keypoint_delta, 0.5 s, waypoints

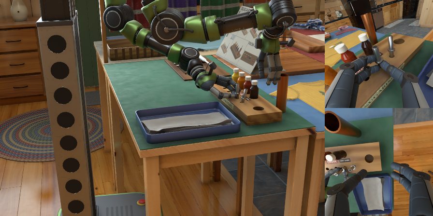R 336 421 1346, 0 100 0, 23 0 -97, 53, tips 0 -35 145, 12 34 147, -12 34 146. L 256 530 1500, 87 36 -35, -46 29 -84, 4, tips 0 12 144, 12 -14 146, -12 -5 144. Base. Camera 1389, -1 36 93, 100 3 0

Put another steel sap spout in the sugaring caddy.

R500500500500501504502500496i500500500m500500500 L500500500492505486508495514t500508501i500494500m500487502 B500500500
